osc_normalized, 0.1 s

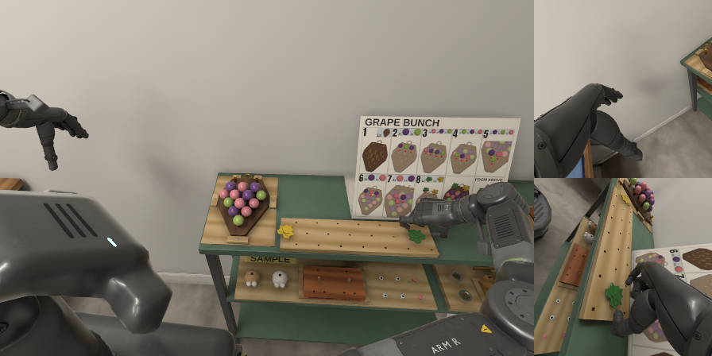R 496 -551 37, 22 -6 -97, 28 96 0, 33, tips 15 14 109, 15 80 110, 6 44 74, -10 40 66, -21 39 59. L 465 330 291, 0 0 -100, -100 0 0, 96, tips 15 12 123, 21 -106 124, 4 -106 125, -13 -107 122, -28 -104 102. Base. Camera -26 -205 714, 71 10 -70, 11 -99 -2

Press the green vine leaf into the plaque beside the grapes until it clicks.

[0.001, 0.003, -0.020, 0.000, 0.000, -0.007, 0.31, 0.000, 0.000, 0.000, 0.000, 0.000, 0.000, 0.000, 0.000, 0.000, 0.000, 0.000, 0.000, 0.000, 0.000, 0.000, 0.000, 0.000, 0.000, 0.000, 0.000, 0.000, -1.00, 0.000, 0.000, 0.000, 0.000, 0.000, 0.000, 0.000, 0.000, 0.000, 0.000, 0.000, 0.000, 0.000, 0.000, 0.000, 0.000, 0.000, 0.000]
